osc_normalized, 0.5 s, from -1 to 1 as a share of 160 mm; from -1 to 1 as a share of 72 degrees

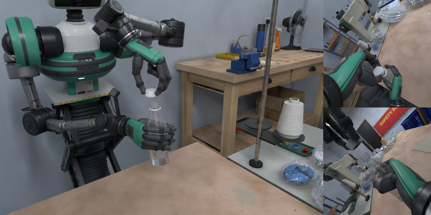R 574 88 167, 46 88 -8, 89 -46 7, 14, tips 16 35 121, 21 67 124, 4 61 122, -12 68 122, -27 90 109. L 555 38 291, 0 1 -100, -71 -70 0, 25, tips 15 -26 124, 24 -66 125, 7 -67 125, -10 -43 56, -22 -42 51. Camera 1102 -283 474, -79 51 -35, 55 83 -3

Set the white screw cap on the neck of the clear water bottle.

[-0.004, -0.004, 0.007, 0.000, 0.000, 0.000, 1.00, 0.012, -0.007, 0.002, 0.000, 0.000, 0.000, 0.000, 0.000, 0.000, 0.000, 0.000, 0.000, 0.000, 0.000, 0.000, 0.003, 0.000, 0.002, 0.000, 0.000, 0.000, 0.79, 0.000, 0.000, 0.000, 0.000, 0.000, 0.000, 0.000, 0.000, 0.000, 0.000, 0.000, 0.000, 0.000, 0.000, 0.000]
